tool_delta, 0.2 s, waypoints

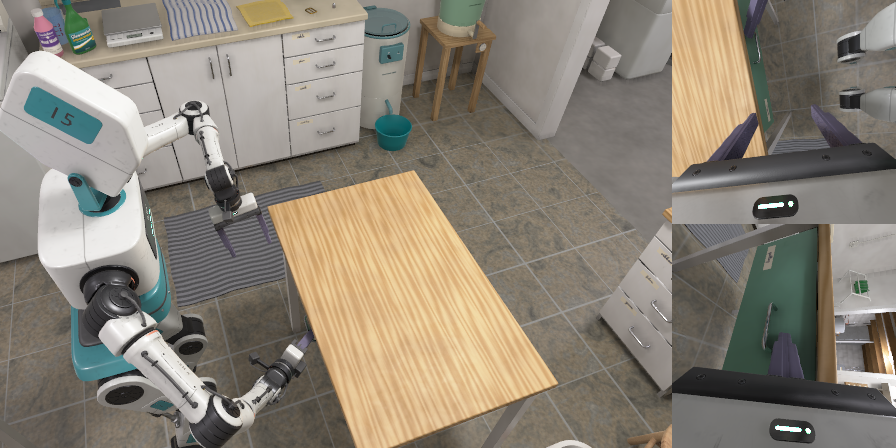R -59 1360 776, 44 31 84, 38 -91 13, 0. L -246 1174 958, 21 97 -7, -93 18 -33, 100. Base. Camera 2077, 0 75 66, 100 -1 0

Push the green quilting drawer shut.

R493504507500499500501 L500499501500501500500 B500500500
